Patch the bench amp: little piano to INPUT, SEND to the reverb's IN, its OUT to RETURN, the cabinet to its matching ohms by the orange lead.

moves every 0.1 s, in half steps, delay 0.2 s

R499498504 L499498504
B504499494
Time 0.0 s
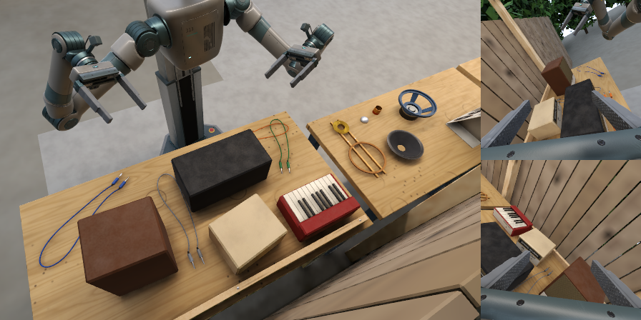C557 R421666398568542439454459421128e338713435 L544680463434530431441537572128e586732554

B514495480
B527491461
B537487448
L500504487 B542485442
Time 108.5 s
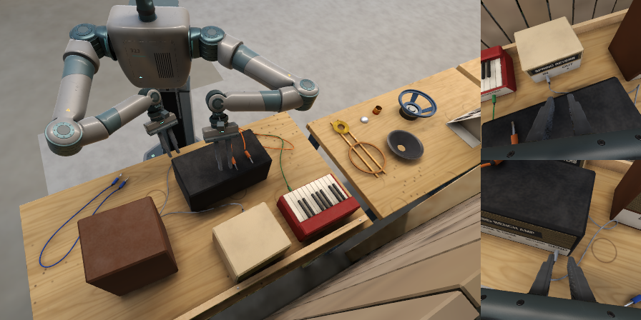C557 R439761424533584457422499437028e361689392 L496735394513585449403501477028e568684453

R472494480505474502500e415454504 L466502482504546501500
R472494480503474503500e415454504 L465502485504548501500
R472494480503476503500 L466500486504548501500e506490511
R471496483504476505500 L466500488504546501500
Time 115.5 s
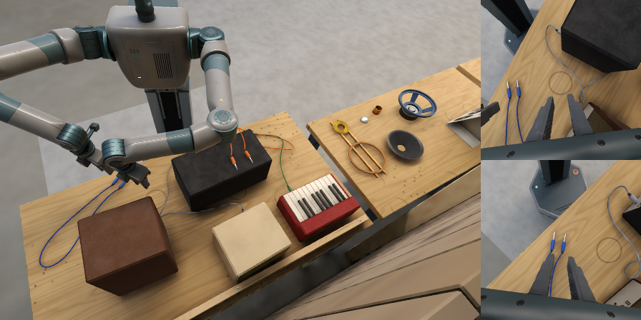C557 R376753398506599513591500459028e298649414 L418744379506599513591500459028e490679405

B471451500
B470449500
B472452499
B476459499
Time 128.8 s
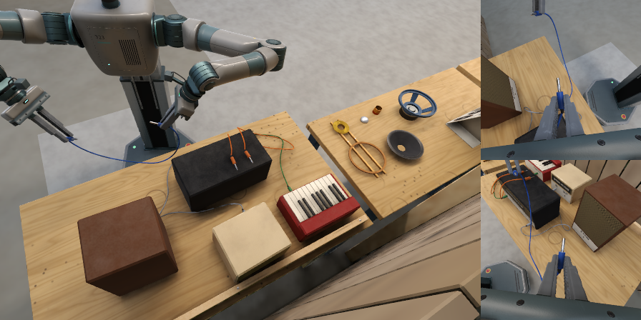C557 R364699396554582481466500406012e252633447 L440700415444582488479500598013e536664482

R520498510500506500500 L518498473498452501500e506488519
R520498510 L520498472498452501500
R520498510498506501500 L520498472500452500500
R522498509 L518498473500452500500
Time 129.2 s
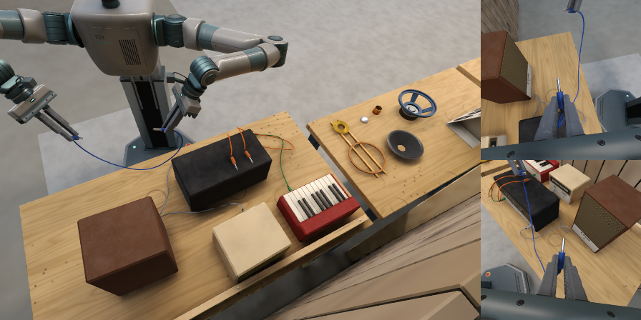C557 R368699398553582479463500407012e255630445 L443700410450582472452500587013e538662486

R522498509499506498500 L518496473500452500500
R520498510499506498500 L518498473500452500500
R520498510500506500500e525480493 L518498473499452498500
R520498510500506500500e528478495 L518498473499454498500
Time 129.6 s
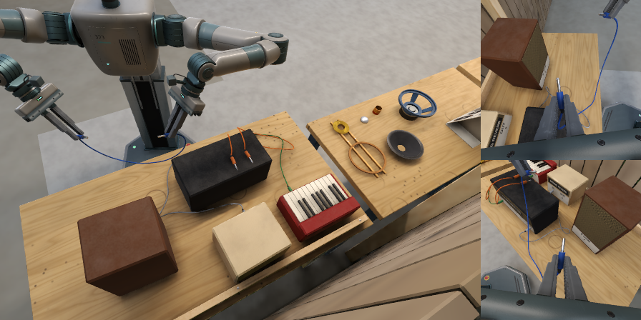C557 R372699399553582477460500408012e258627444 L447700404460582459428500570013e538661486

R520498510e529480492 L518496473499452498500
R520498510500506500500 L520496472500452500500
R520498510 L517496471498452501500
R520500510500506500500 L518498473498452501500e479478469
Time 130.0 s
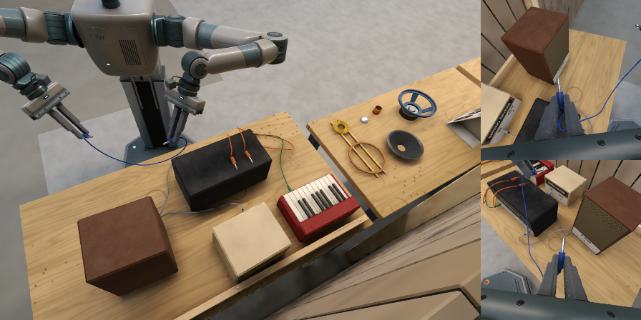C557 R376699400552582475457500410012e263623444 L451699399474582449411500546013e536658483

R520498510 L518498473500452500500
R520498510500506500500 L518496473500452500500
R520496510499506498500 L520496472499452498500
R520498510499506498500 L518498473499452498500
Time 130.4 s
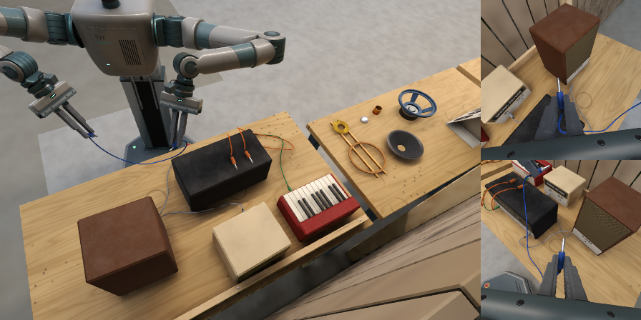C557 R380699402551582474454500411012e267620443 L454699394489582444402500519013e532655478

R520498510500506500500 L518498473499452498500
R518498509 L518498473500452500500
R518498509500504500500 L520498472498452501500e460480452
R518498509500504500500 L520498472498452501500e458478453
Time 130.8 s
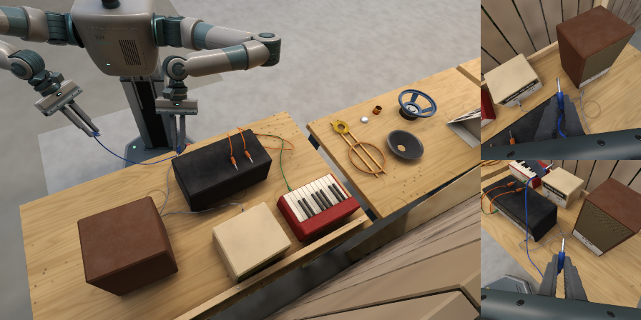C557 R384699403550582472451500413012e272617442 L458699388506582443401500490013e526652470

R516500509500504500500 L518496473499452498500
R516500509500504500500 L518496473499452498500
R513498508499504498500 L518496473499454498500
R513498506499504498500 L518498473500454500500
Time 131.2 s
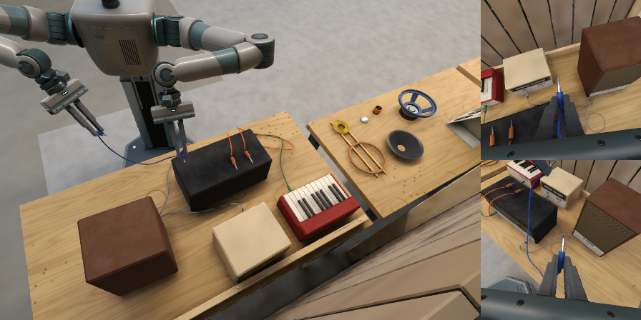C557 R387699404549582471449500414012e276615441 L461699383522582447408500461013e519648462

R511498507 L518498473500452500500
R511498507500502500500 L518498473498452501500
R511498507500502500500 L518498473497452499500
R508498506 L518498473499454498500
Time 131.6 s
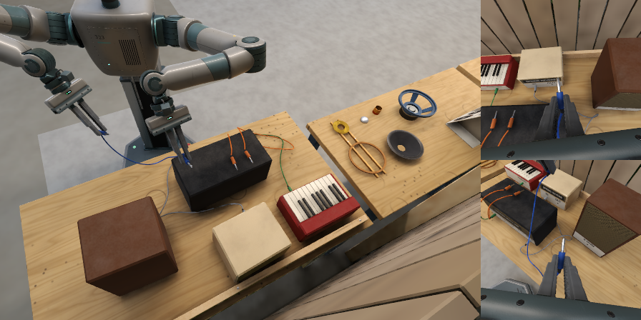C557 R389699405549582470447500415012e278613441 L465699378536582456423500437013e512646454

R508498506500502500500e517490500 L517496475499458498500e451492462
R506498504500502500500e517490500 L512496481500466500500e459486472
R506496504e515494499 L509496489498476501500e468484481
R504498505500502500500e507502496 L505496496498486501500e480490490
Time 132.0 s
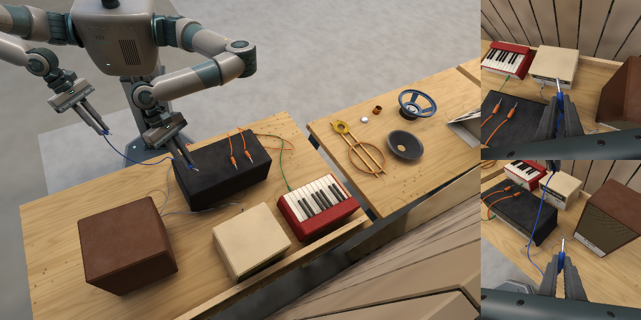C557 R391699405549582469446500416012e281611441 L468700373547582467442500419013e504645447

Re504504494
hold
R499498503
hold
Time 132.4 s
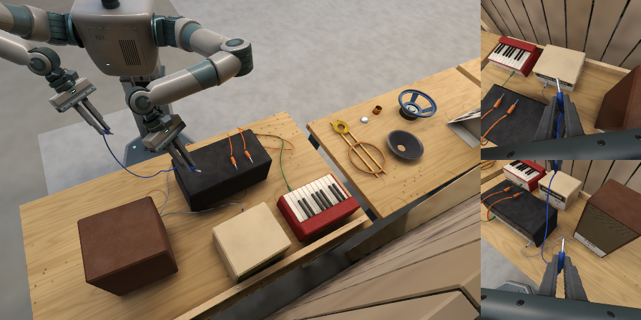C557 R392699405549582469446500416012e282611441 L469699372549582469447500415013e502643447

hold
hold
hold
hold
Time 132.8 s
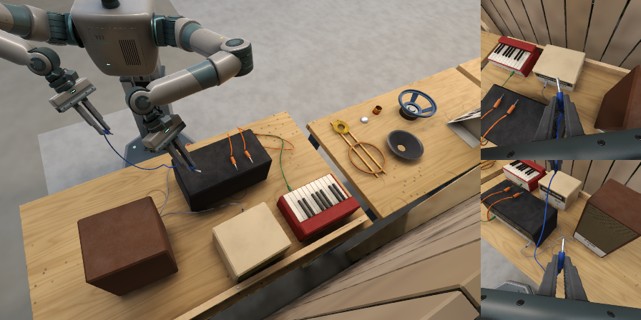C557 R391699405548582469446500416012e282611441 L469699372549582469447500415013e502643447

hold
hold
hold
hold
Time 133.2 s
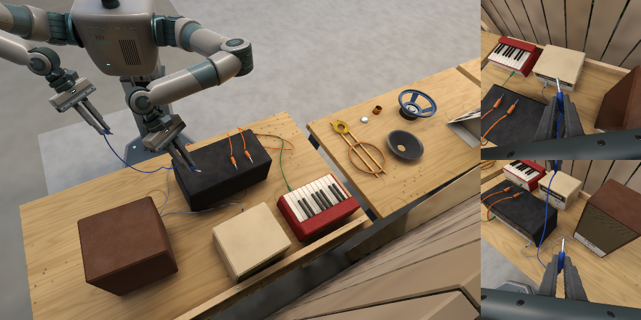C557 R392699405548582469446500416012e282611441 L469699372549582469447500415013e502643447

hold
hold
hold
hold
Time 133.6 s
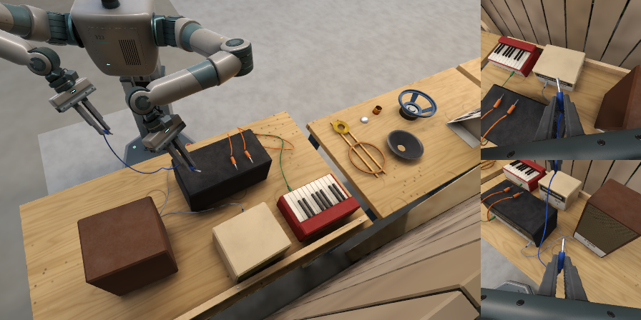C557 R391699405548582469446500416012e282611441 L469699372549582469447500415013e502643447

hold
hold
hold
hold
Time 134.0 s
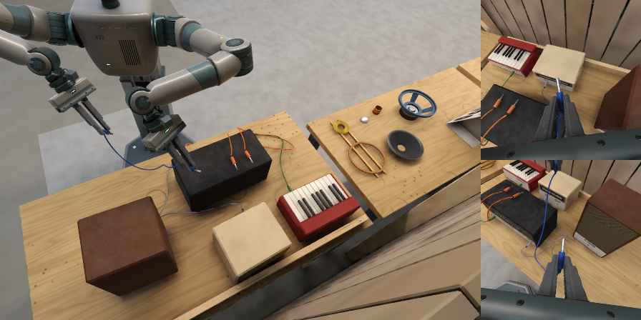C557 R391699405548582469446500416012e282611441 L469699372549582469447500415013e502643447

hold
hold
hold
hold
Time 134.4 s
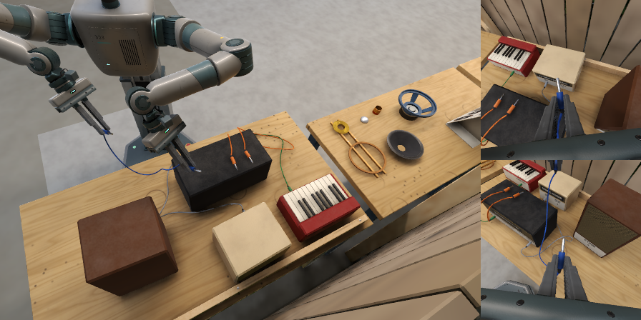C557 R391699405548582469446500416012e282611441 L469699372549582469447500415013e502643447

hold
hold
B500500499
B498505494
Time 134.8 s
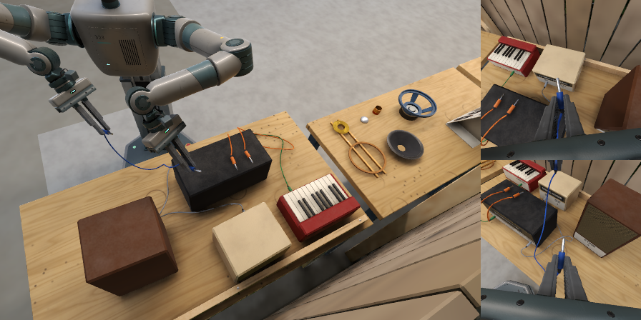C557 R391699405548582469446500416012e282611441 L469699372549582469447500415013e502643447

B495515486
B492528476
L508496506500500500500 B489538466
L513498506 B487547458
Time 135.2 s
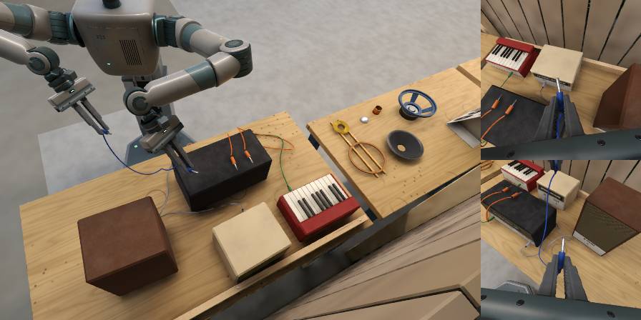C557 R390699407548581467443501418012e283611447 L466699370548582467444500417013e504643444

B485555451
B484561446
B483564442
B483565441
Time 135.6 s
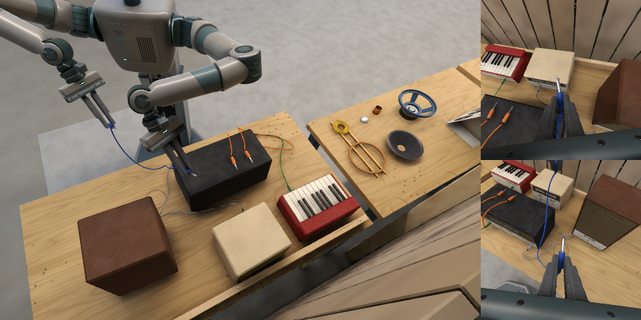C557 R395699414542582461432500427012e293611469 L465699368543582461433500426013e511643435

B483564442
B484562445
B485557449
B486550454
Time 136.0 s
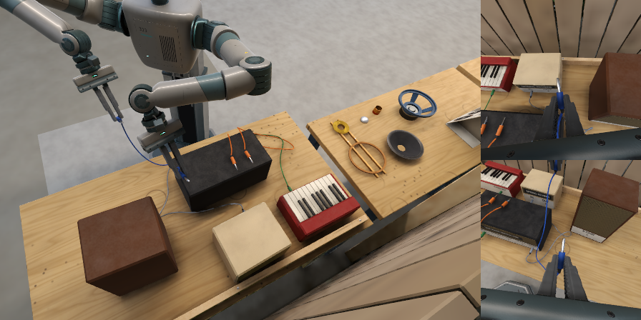C557 R401699422535582454420500440012e309611493 L462699364535582454421500439013e518643423

B488541461
B490532471
B494521481
B497510491
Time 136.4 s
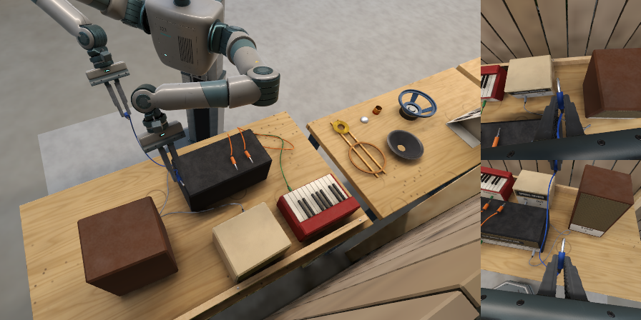C557 R406699427529582450413500450012e322611508 L459699362529582451414500449013e521643414

hold
hold
hold
hold
